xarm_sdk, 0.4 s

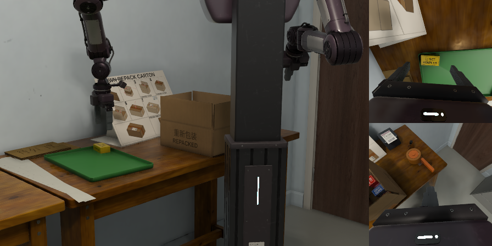R 397 -233 284, 62 -1 -79, 6 -100 6, 0. L 399 478 111, 2 0 -100, -90 -44 -2, 105. Base. Camera -1512 312 520, 97 -7 -21, -8 -100 0
right.set_servo_cartesian([397.0, -232.5, 283.7, 175.6, -38.0, 6.1])
right.set_gripper_position(0)
left.set_servo_cartesian([398.7, 478.4, 111.3, -178.9, -0.8, -63.8])
left.set_gripper_position(812)
base.move(0.0, 0.0, 0.0)

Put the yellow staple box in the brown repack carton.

right.set_servo_cartesian([396.7, -232.9, 283.7, 175.6, -38.0, 6.1])
left.set_servo_cartesian([394.9, 490.8, 98.1, -180.3, 0.0, -61.8])
base.move(0.0, -0.1, 0.0)
